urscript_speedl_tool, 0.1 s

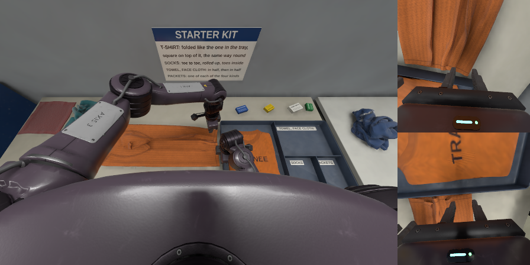R 121 658 196, 0 100 0, 1 0 -100, 39. L 63 662 366, 1 100 2, -15 -2 99, 38. Base. Head 0 63. Camera 761, 0 89 45, 100 0 0

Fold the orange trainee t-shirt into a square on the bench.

speedl(in_tool([-0.059, -0.006, 0.062, 0.00, 0.00, 0.00]), a=5) # right
rq_move(165) # right
speedl(in_tool([-0.092, 0.006, 0.046, 0.11, 0.06, 0.34]), a=5) # left
rq_move(166) # left
set_base([0.000, 0.000, 0.00])
set_head([0.00, 0.00])
